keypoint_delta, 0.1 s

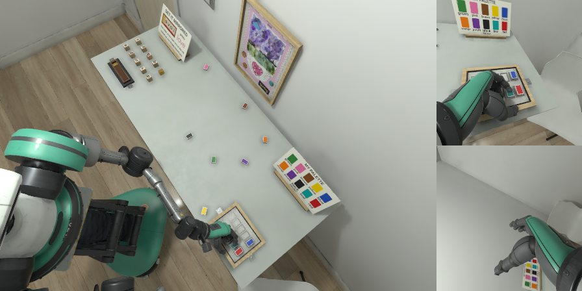R -44 444 -139, 75 -17 64, 66 13 -74, 96, tips 15 -12 123, 21 106 124, 4 106 125, -13 107 122, -28 104 102. L 70 975 -55, 34 71 -62, -80 -13 -58, 22, tips 15 -19 124, 18 -69 124, 6 -43 74, -10 -40 66, -21 -39 60. Base. Camera 1004, 3 94 35, 100 -3 0

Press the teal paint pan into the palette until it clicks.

R504501499501501499501501499 L502518498489502497497506503t500500500i495489502m499500500r500500500l500500500 B500500500
